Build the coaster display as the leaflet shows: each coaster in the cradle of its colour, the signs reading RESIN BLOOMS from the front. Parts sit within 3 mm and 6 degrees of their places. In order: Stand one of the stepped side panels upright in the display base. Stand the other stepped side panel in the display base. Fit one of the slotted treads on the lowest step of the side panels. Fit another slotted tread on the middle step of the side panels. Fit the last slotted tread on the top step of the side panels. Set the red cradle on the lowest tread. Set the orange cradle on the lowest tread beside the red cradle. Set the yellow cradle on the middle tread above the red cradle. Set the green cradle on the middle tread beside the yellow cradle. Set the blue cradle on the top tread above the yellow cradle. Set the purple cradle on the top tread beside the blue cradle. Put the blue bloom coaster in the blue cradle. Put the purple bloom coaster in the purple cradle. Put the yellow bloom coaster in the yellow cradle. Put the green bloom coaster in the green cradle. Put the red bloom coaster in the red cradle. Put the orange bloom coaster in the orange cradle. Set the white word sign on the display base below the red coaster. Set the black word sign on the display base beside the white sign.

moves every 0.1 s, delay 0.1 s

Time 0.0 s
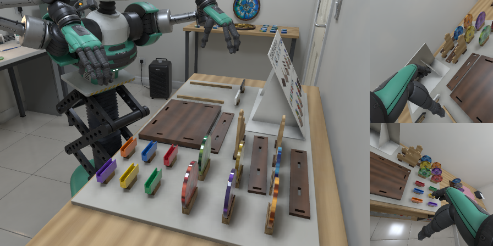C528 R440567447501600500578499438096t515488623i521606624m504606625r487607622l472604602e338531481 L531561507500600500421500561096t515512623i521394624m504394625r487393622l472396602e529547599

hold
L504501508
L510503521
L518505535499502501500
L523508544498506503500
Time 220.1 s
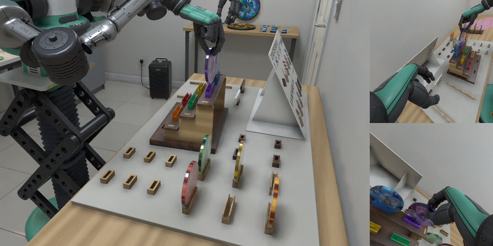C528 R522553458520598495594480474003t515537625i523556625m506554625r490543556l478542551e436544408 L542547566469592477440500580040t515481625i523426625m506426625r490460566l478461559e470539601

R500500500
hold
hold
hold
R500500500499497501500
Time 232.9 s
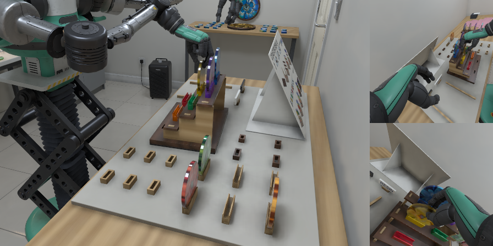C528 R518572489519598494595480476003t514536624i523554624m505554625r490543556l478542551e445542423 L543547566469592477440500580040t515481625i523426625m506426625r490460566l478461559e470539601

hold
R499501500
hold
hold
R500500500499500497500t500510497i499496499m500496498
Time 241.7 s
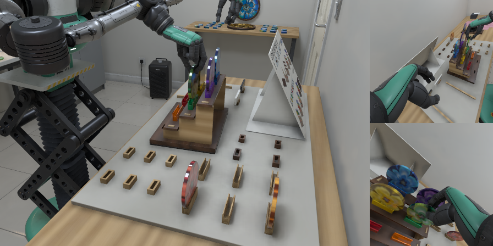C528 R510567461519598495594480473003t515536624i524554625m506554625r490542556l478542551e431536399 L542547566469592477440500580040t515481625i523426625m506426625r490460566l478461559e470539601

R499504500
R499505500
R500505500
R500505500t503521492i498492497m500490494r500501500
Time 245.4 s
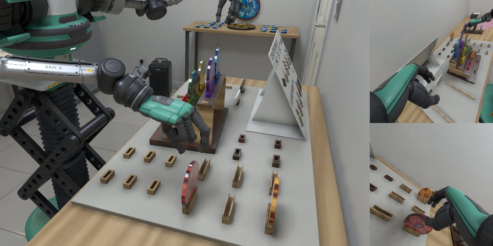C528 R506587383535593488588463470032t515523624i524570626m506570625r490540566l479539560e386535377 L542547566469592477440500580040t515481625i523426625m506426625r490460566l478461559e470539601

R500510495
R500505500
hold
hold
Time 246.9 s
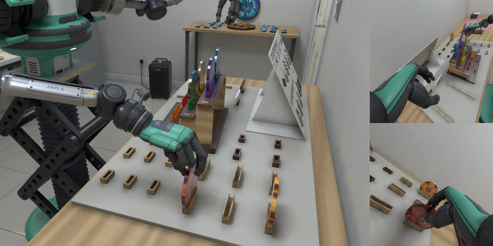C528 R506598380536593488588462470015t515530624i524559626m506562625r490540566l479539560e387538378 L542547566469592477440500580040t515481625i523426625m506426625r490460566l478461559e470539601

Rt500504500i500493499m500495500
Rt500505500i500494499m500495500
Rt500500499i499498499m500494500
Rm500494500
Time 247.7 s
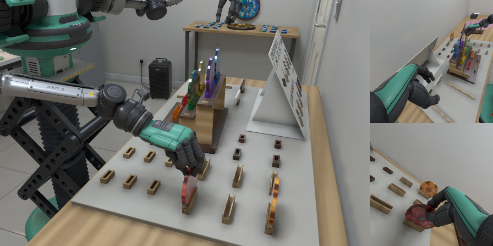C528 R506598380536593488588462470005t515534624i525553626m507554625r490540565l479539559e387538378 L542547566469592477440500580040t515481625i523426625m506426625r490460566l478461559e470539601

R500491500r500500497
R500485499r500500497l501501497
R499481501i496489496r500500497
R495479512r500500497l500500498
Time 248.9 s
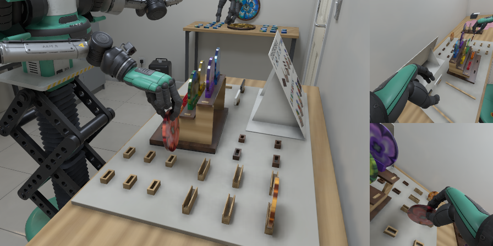C528 R493579412532594489589466471003t514535624i523552626m506554624r490541557l479541552e384533377 L542547566469592477440500580040t515481625i523426625m506426625r490460566l478461559e470539601

R489486554501499503500r500502499l500501499
R493488556501499503500
R497490556501499503500
R502492556501499503500e554506521
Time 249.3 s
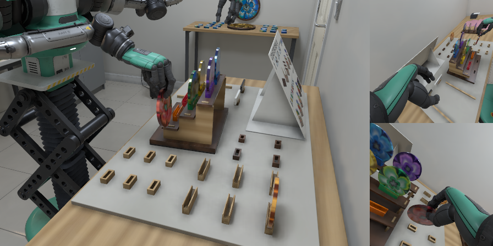C528 R489574435529595491591470471003t514535624i523552626m506554624r490543556l478542551e396536379 L542547566469592477440500580040t515481625i523426625m506426625r490460566l478461559e470539601

R506494556500499503500e557504527
R511495556500499503500e557503533
R515497555501498503500e552505538
R518498554501498503500e547504541
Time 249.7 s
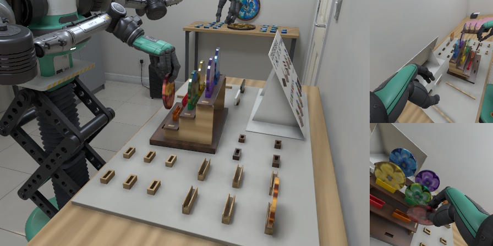C528 R493572458525597492593474473003t514535624i523552626m506554624r490543556l478542551e419538389 L542547566469592477440500580040t515481625i523426625m506426625r490460566l478461559e470539601

R519499554501499502500e543503544
R520500553501499502500e538502547
R520502551501499502500e532502546
R517503544e524501541
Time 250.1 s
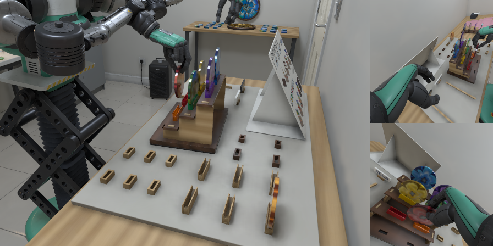C528 R501572480521598493594478474003t514535624i523552626m506554624r490543556l478542551e437539407 L543547566469592477440500580040t515481625i523426625m506426625r490460566l478461559e470539601

R512505534
R507506519
R502507506
R500505499
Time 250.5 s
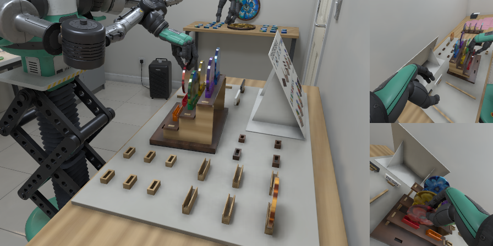C528 R506575492520598494594479474003t514535624i523552626m506554624r490543556l478542551e445540420 L543547566469592477440500580040t515481625i523426625m506426625r490460566l478461559e470539601

hold
R500501500
hold
hold
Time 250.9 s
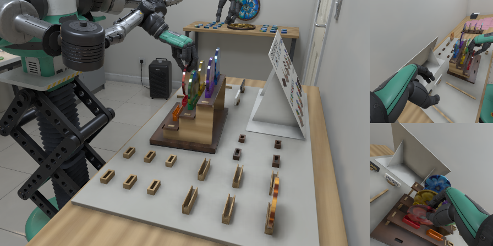C528 R506576492520598494594479474003t514535624i523552626m506554624r490543556l478542551e444541420 L542547566469592477440500580040t515481625i523426625m506426625r490460566l478461559e470539601

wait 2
R500500500500501500500
R500501502501503501500
R501502504501504501500
R501502503
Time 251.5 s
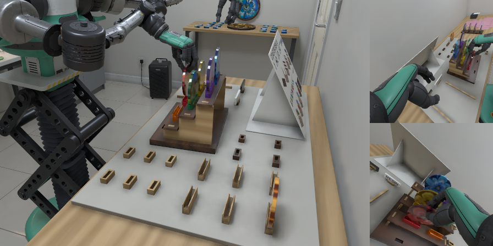C528 R506576492520598494594479472003t514535624i523552626m506554624r490543556l478542551e445541421 L542547566469592477440500580040t515481625i523426625m506426625r490460566l478461559e470539601

R501503501
R500502500
R499502500
R499502500
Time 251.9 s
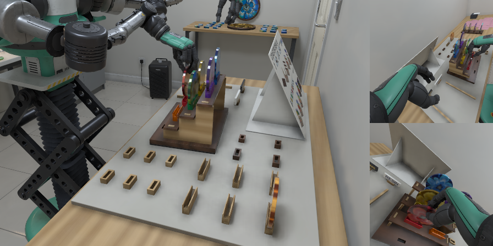C528 R506577493519598494593480470003t514535624i523552626m506554624r490543556l478542551e445542422 L543547566469592477440500580040t515481625i523426625m506426625r490460566l478461559e470539601

R500503500
R500503500
R500504499
R499504499
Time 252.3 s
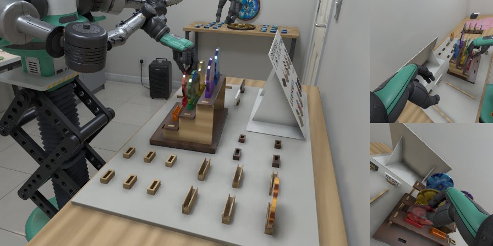C528 R506579493519598494593480470003t514535624i523552626m506554624r490543556l478542551e445543422 L542547566469592477440500580040t515481625i523426625m506426625r490460566l478461559e470539601

R499504500i499490496m499493497
R499504500
R500505500
R500505500i498492497m500493497
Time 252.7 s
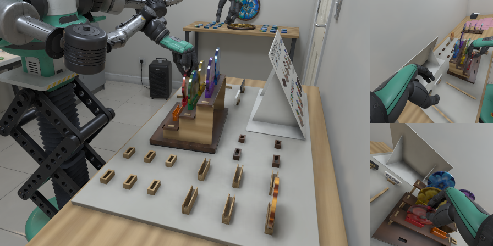C528 R506580493519598494593480470003t514535624i524552626m506554625r490543556l478542551e445544422 L542547566469592477440500580040t515481625i523426625m506426625r490460566l478461559e470539601

R500504500
R500504500
R500504500
hold
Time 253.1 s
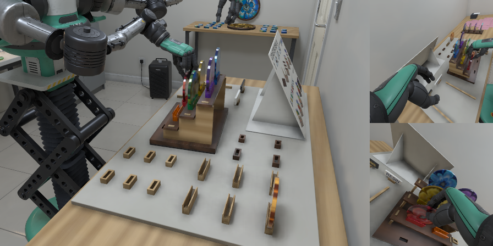C528 R506582493519598494593480470003t514535624i524552626m506554625r490543556l478542551e444545422 L543547566469592477440500580040t515481625i523426625m506426625r490460566l478461559e470539601

hold
R499500500499500497500t502514496i498494498m500495498
R498500500498500493500t500503499i500499499m500499499e501497499
R498499501498500490500t500499500i500501500m500501500
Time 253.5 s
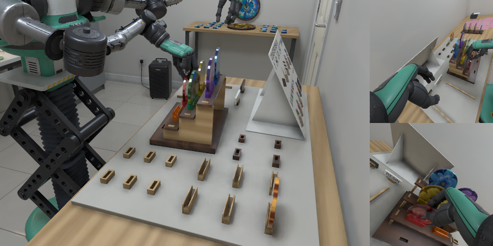C528 R506583493521598494593478470003t514535624i524553626m506554625r490543556l478542551e444545422 L542547566469592477440500580040t515481625i523426625m506426625r490460566l478461559e470539601

R497500501498500489500t500499500i500502500m500501500
R496500501498500491500t500498500i500502500m500502500
R496498501498500493500t500498500i500502500m500502500
R497484500499500496500t501494500i500509500m500508500r500499502l500499501
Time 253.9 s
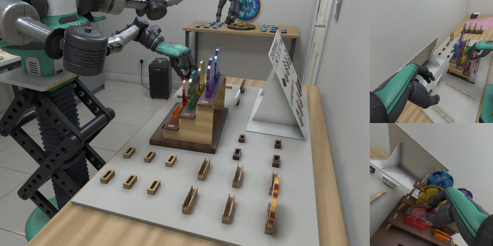C528 R506583493534594490589465471008t514533624i524555626m506556625r490543556l478542551e444545422 L542547566469592477440500580040t515481625i523426625m506426625r490460566l478461559e470539601

R499468499t501489500i500515500m500512500r500496504l501497503
R501455497t501491500i499514500m500512500r500499505l500499504e504479497
R503448494t501496500r500499503l501498504e504475496
R504446490i499503500r500501505l500499506e502474494
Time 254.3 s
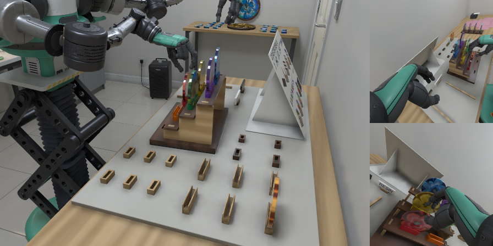C528 R505572493537592490588461472029t515524625i524568626m506567625r490540559l478540553e445540421 L542547566469592477440500580040t515481625i523426625m506426625r490460566l478461559e470539601

R505447485
R508451477499500500500
R511457469499501500500r500500502
R515468460
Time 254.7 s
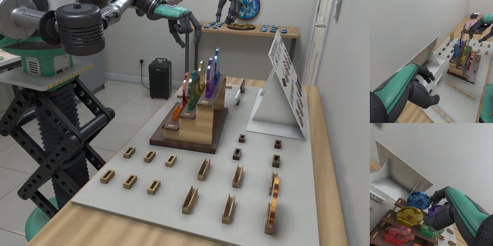C528 R507553488537592490588461472032t515523624i523571626m506570625r490541564l478539559e445531417 L542547566469592477440500580040t515481625i523426625m506426625r490460566l478461559e470539601

R517480454r500499501e482492469
R518493449r500499501e478498467
R519502448e476502468
R519510448500500501500
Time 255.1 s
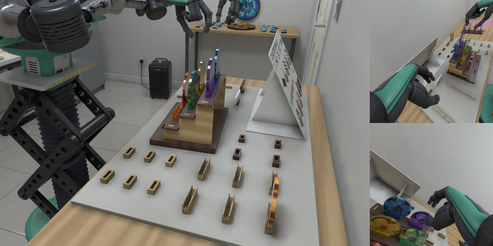C528 R513541471537592489588461471032t515523625i523571626m506571625r490541565l478539559e438527406 L543547566469592477440500580040t515481625i523426625m506426625r490460566l478461559e470539601

R518513449
R518516450500501500500
R518518451
R518520452
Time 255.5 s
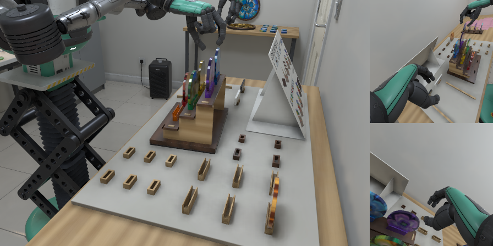C528 R521546447536593489588462471032t515523625i523571626m506571625r490540566l478539559e428531395 L542547566469592477440500580040t515481625i523426625m506426625r490460566l478461559e470539601

R517521452500500500500e482504486
R517522452
R517522452
R517524453500500500500
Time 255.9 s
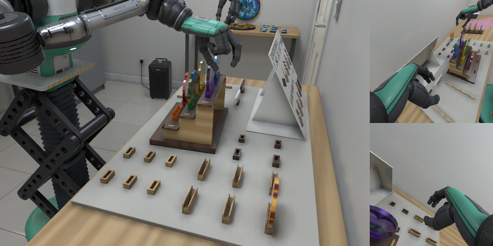C528 R528555427536593489588462470032t515523625i523571626m506571625r490540566l478539559e420533389 L542547566469592477440500580040t515481625i523426625m506426625r490460566l478461559e470539601

R517524453
R517524453500501500500
R517525454
R517525454
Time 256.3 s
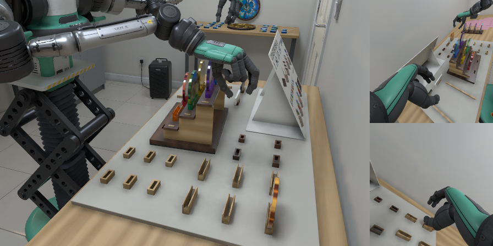C528 R534563409535593489588463470032t515523625i523571626m506571625r490540566l478539559e417537388 L542547566469592477440500580040t515481625i523426625m506426625r490460566l478461559e470539601

R517525454500500500500e504502503
R518525454
R518524454
R517527455
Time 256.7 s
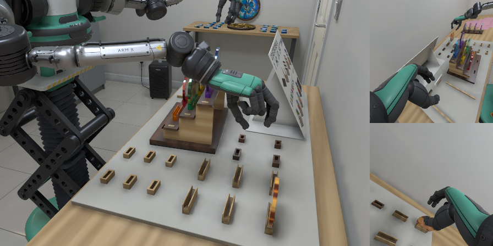C528 R540574390535593489588463470032t515523625i523571626m506571625r490540566l478539559e418538389 L542547566469592477440500580040t515481625i523426625m506426625r490460566l478461559e470539601

R516526457499501500500
R513525465
R510521474
R506515486
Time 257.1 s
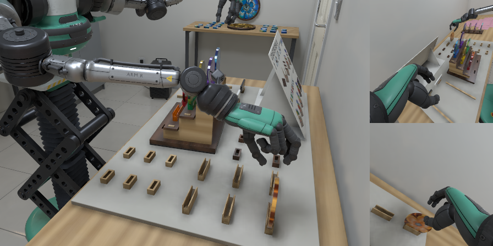C528 R547586370534593488588464470032t515523625i523571626m506571625r490540566l478539559e425541395 L543547566469592477440500580040t515481625i523426625m506426625r490460566l478461559e470539601

R503509496
R501505501
R500503501
hold
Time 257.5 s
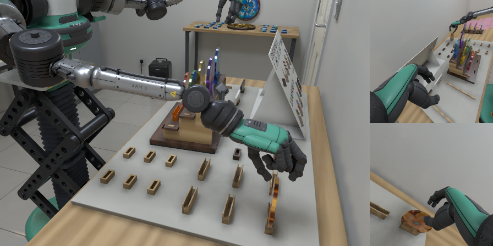C528 R548591366534593488588463470032t515523625i523571626m506571625r490540566l478539559e429542399 L542547566469592477440500580040t515481625i523426625m506426625r490460566l478461559e470539601

hold
hold
R499508498500499500500t500505500i500493500m500495500
R498516497
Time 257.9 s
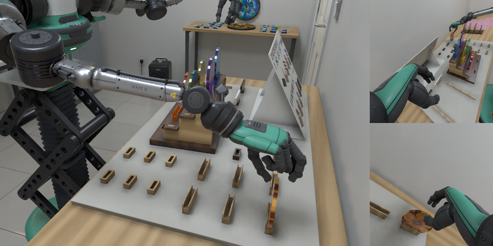C528 R548591366535593488588463469032t515523625i523571626m506571625r490540566l478539559e429543399 L542547566469592477440500580040t515481625i523426625m506426625r490460566l478461559e470539601

R499520498t500505500i500493500m500495500
R500515500500500499500t500505500i500493499m500495500
R500509500t500504500i500493500m500495500
Rt500504500i500494500m500495500
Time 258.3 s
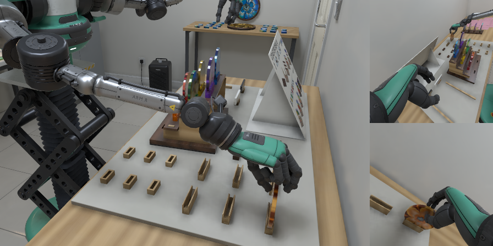C528 R548598366535593488588463470019t515529625i523562626m506565625r490540566l478539559e430545401 L543547566469592477440500580040t515481625i523426625m506426625r490460566l478461559e470539601

Rt500505500i500494500m500495500
Rt500505500i500493500m500495500
Rt500505500i500494500m500495500
Rt500500499i500499499m500494500
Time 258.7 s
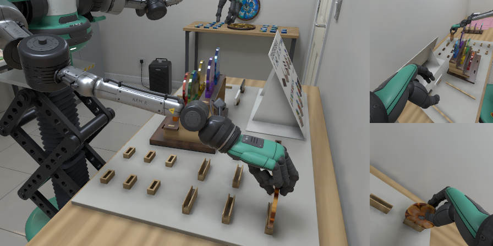C528 R548599365535593488588463470008t515534625i524556626m506558626r490540566l478539559e430546401 L542547566469592477440500580040t515481625i523426625m506426625r490460566l478461559e470539601

Ri499499498m500494500
Rt500508498i499492498m500499499
Rt501517496i498490497m500497498r500500498l501501499
Rt502523493i498488496m499494495r500500497l501501497
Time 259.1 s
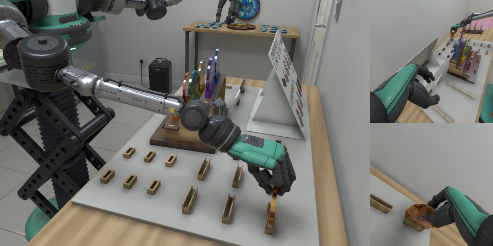C528 R548599366535593488588463470006t515532625i524553626m506553626r490540566l478539559e430546401 L542547566469592477440500580040t515481625i523426625m506426625r490460566l478461559e470539601

R500496500t502525491i496486494m499492495
R500491500i496487495m499493496r500500497
R501485500i496489496r500500497l500500498
R499481501i497489496l500500498
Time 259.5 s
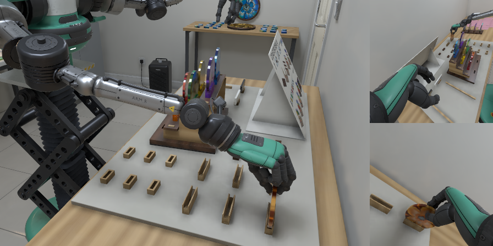C528 R548598366535593488588463470004t515533625i524552626m506552624r490540563l479540556e430545401 L542547566469592477440500580040t515481625i523426625m506426625r490460566l478461559e470539601

R491479510r500500497l500501498e482491480
R482478520500499499500e470491471
R471479530501499501500t505524492i498492497r500501497l500501498
R464478537
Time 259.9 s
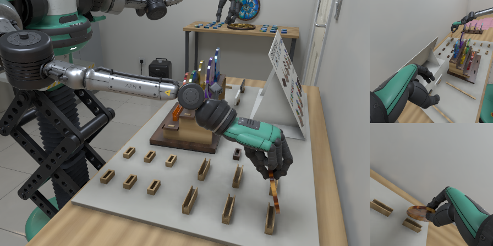C528 R545590370535593488588463470002t513533625i524549625m506553624r490540560l479541554e423542393 L543547566469592477440500580040t515481625i523426625m506426625r490460566l478461559e470539601

R461478540501499502500
R460480541501499503500t505524491r499501498l500501498
R461480541501499503500
R461480541501498503500
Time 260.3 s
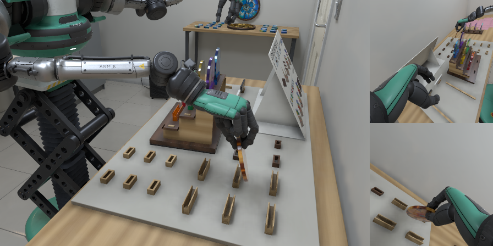C528 R530581385533594489589465471003t514533625i524550625m506553624r490541557l478541552e408540384 L542547566469592477440500580040t515481625i523426625m506426625r490460566l478461559e470539601

R462481541501498504500r500502499e481489491
R462482542501498504500e484489493
R463483543501499503500e488492495
R463484544501499503500e491493496
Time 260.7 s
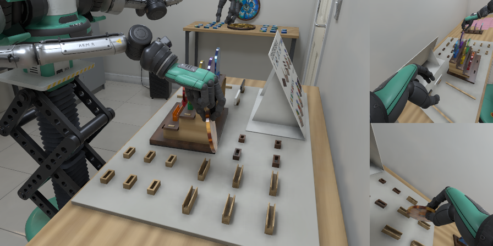C528 R515574402530595490591469472002t514534625i524550626m506553624r490543556l478542551e399537380 L542547566469592477440500580040t515481625i523426625m506426625r490460566l478461559e470539601

R465485546501499504500
R468486548501498504500
R472488551501498504500
R475492553501499504500
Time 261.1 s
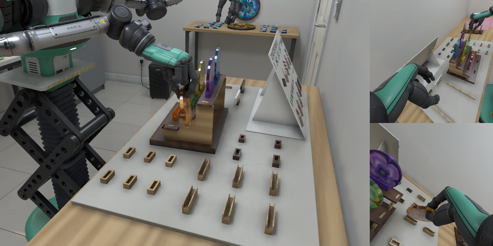C528 R501568421527596492592472473002t514534625i524550626m506553624r490543556l478542551e398535379 L542547566469592477440500580040t515481625i523426625m506426625r490460566l478461559e470539601

R483498555501499503500t506525491
R492503556501499503500e541507519
R502510557501498504500e547508526
R508514554501498503500e546510531
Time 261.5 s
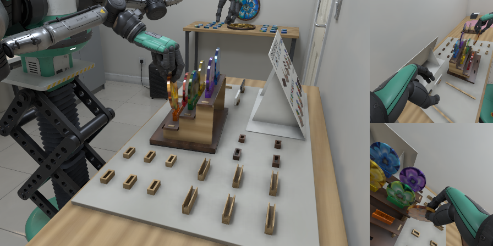C528 R494567443523597494594476474002t514534625i524550626m506553624r490543556l478542551e410537384 L542547566469592477440500580040t515481625i523426625m506426625r490460566l478461559e470539601

R508516545501499502500e536511528
R506515534
R503512518
R501509506
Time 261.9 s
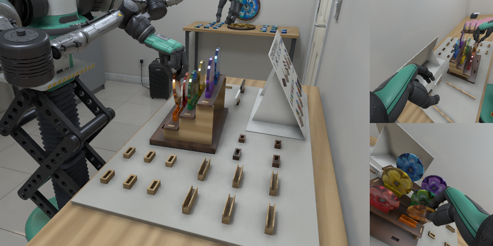C528 R498573462520598495595480475002t514534625i524550626m506553624r490543556l478542551e425541395 L543547566469592477440500580040t515481625i523426625m506426625r490460566l478461559e470539601

R499505500
R499502500
R500501500
hold
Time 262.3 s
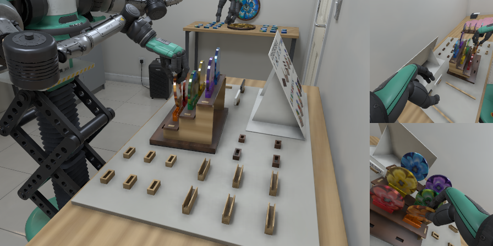C528 R498576464520598495595480475002t514534625i524550626m506553624r490543556l478542551e426543396 L542547566469592477440500580040t515481625i523426625m506426625r490460566l478461559e470539601

hold
hold
hold
R499499500501504502500
R500500500501508503500
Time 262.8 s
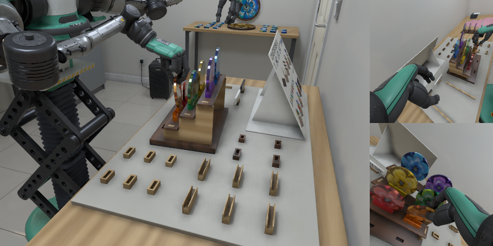C528 R498576464520598495595480475002t514534625i524550626m506553624r490543556l478542551e426543396 L542547566469592477440500580040t515481625i523426625m506426625r490460566l478461559e470539601

R500500501502510504500
R500501500502509504500
R500502500501506503500
R500502500t506525490m500494497
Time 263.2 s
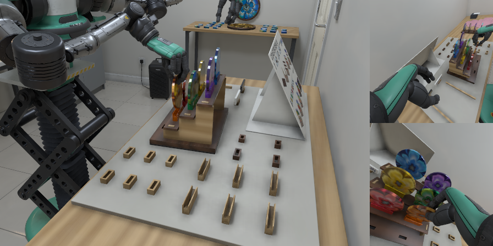C528 R498577464514599496592485464002t514534625i524550626m506553624r490543556l478542551e429544399 L543547566469592477440500580040t515481625i523426625m506426625r490460566l478461559e470539601

R499502500
R499502500
R500502500
R500503500
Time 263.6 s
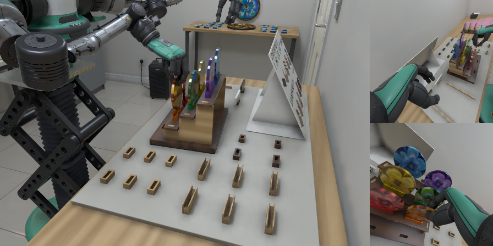C528 R498578464513599495591486462002t514534625i524550626m507553624r490543556l478542551e430544400 L542547566469592477440500580040t515481625i523426625m506426625r490460566l478461559e470539601

R500504500
R499504500
R499504500
R500504500
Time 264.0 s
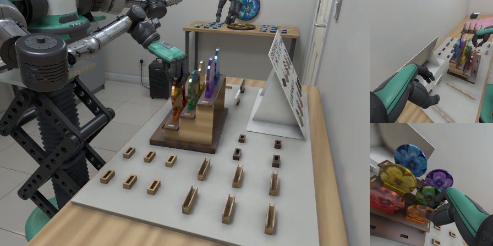C528 R498579464513599495591486462002t514534625i524550626m507553624r490543556l478542551e429545400 L543547566469592477440500580040t515481625i523426625m506426625r490460566l478461559e470539601

R500504500t507525490m499493497
R500504500
R500504500
R500504500
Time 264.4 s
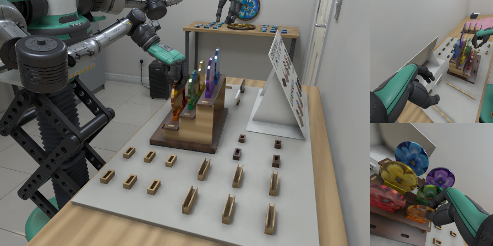C528 R498581464513599495591486462003t515534625i524550626m506553625r490543556l478542551e429546400 L543547566469592477440500580040t515481625i523426625m506426625r490460566l478461559e470539601

R500505500e500499499
R499505500
hold
hold
